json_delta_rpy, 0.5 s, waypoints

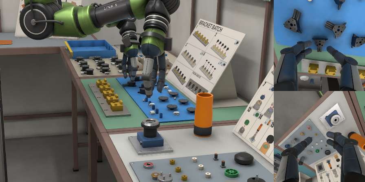R 333 -441 993, 0 0 -100, 55 84 0, 38, tips 0 -28 145, 12 27 147, -12 27 147. L 441 242 848, 0 0 -100, 8 -100 0, 39, tips 0 29 145, 12 -28 147, -12 -27 146. Base. Camera 13 -1514 1311, 24 93 -28, 97 -25 2

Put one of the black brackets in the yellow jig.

{"right": {"position": {"x": 0.2, "y": -0.5, "z": -0.2}, "thumb": {"thumb_x": 0.0, "thumb_y": -0.3, "thumb_z": 0.1}, "index": {"index_x": 0.0, "index_y": 0.3, "index_z": 0.1}, "middle": {"middle_x": 0.0, "middle_y": 0.4, "middle_z": 0.1}}, "left": {"position": {"x": 1.3, "y": 2.6, "z": -11.3}, "rotation": {"roll": 0.0, "pitch": 0.1, "yaw": 2.9}, "thumb": {"thumb_x": 0.0, "thumb_y": 0.1, "thumb_z": 0.0}, "index": {"index_x": 0.0, "index_y": 0.2, "index_z": 0.0}, "middle": {"middle_x": 0.0, "middle_y": -0.1, "middle_z": -0.1}}, "base": {"forward": 0.1, "left": 0.1, "turn_left": 0.0}}
